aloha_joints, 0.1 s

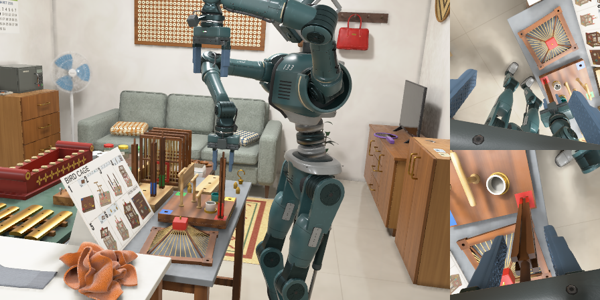R joints 98 -4 -118 96 -84 61 29, 349 76 236, 0 0 -100, -92 39 0, 46. L joints 147 45 -130 80 -55 101 -126, 460 330 597, 0 0 -100, 48 -88 0, 110. Torso joints 495. Base. Camera 714 1606 689, -23 -94 -24, -97 22 5
[2.557, 0.786, -2.268, 1.398, -0.960, 1.768, -2.207, 1.00, 1.716, -0.068, -2.052, 1.670, -1.461, 1.069, 0.504, 0.41, 0.495, 0.000, 0.000, 0.000]

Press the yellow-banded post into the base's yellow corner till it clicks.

[2.557, 0.786, -2.268, 1.399, -0.960, 1.768, -2.207, 1.00, 1.721, -0.067, -2.048, 1.672, -1.456, 1.073, 0.503, 0.41, 0.495, 0.000, 0.000, 0.000]
